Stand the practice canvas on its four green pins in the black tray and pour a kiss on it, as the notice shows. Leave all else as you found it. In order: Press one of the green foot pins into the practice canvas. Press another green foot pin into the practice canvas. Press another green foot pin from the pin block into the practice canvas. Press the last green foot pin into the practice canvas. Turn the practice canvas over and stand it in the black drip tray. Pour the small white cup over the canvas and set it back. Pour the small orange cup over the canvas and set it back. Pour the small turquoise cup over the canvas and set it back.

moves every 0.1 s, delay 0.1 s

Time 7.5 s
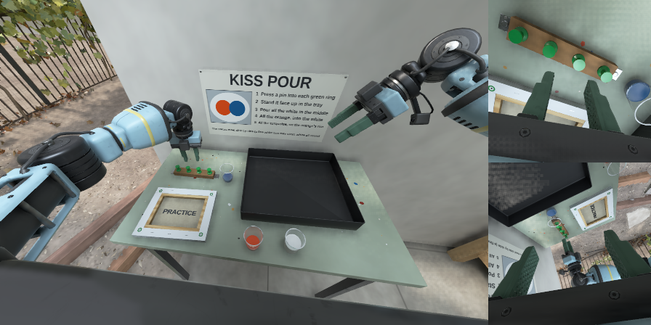C544 R562564342431572504467474409080e626547271 L444623376500600500600500509038e411562307 E506544

R525500515472526517500
R526500515470524517500
R526499515470522517500
R523499513471518515500
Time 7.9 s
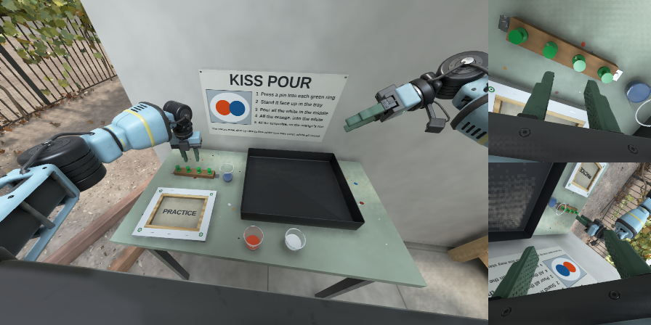C544 R574564349416554505451429449080e626551271 L444623376500600500600500509038e410562307 E506544

R520499511473514514500
R517499510477511512500
R514500508482509509500
R510500506487506506500
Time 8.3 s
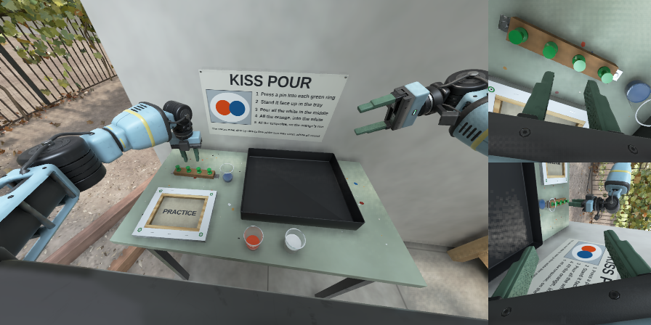C544 R583564353408538506461408491080e623553275 L444623376500600500600500509038e410562307 E506544

R506500504492504504500
R502500502496502502500
R501500500
hold
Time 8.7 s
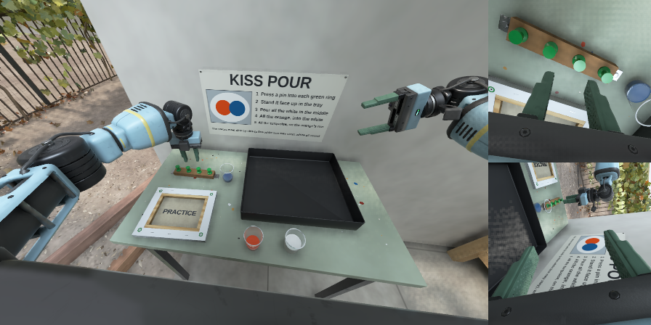C544 R585564355406534507466406503080e622553276 L444623376500600500600500509038e410562307 E506544

hold
L504511501
L507523502
L508531503
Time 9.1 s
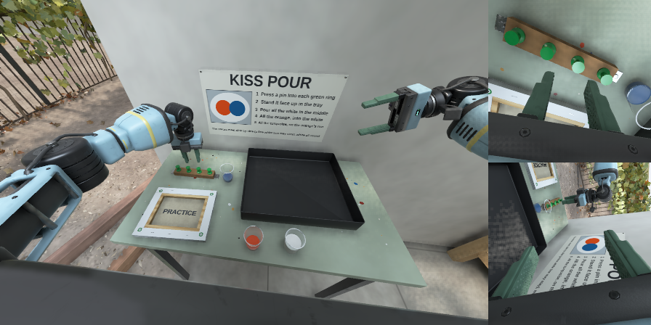C544 R585564355406534507466406503080e622553276 L446630377500600500600500509038e413564307 E506544

L508532503
L506528502
L502520501
L500510500
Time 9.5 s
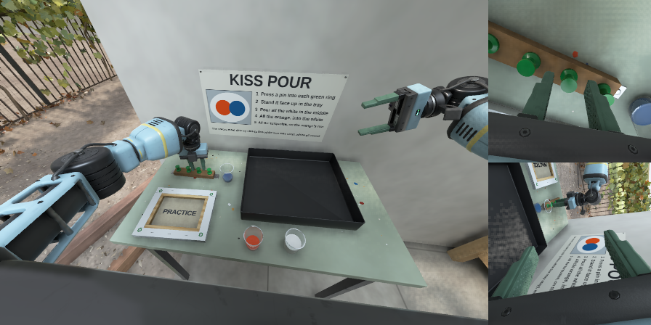C544 R585564355406534507466406503080e622553276 L447640377500600500600500509038e419570308 E506544

hold
L500500500
L499500500500500500462
hold
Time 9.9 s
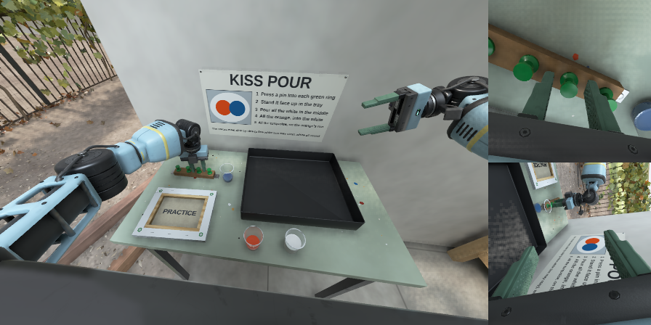C544 R585564355406534507466406503080e622553276 L447641377500600500600500509037e419570308 E506544

L500500500
hold
hold
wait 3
L500486500
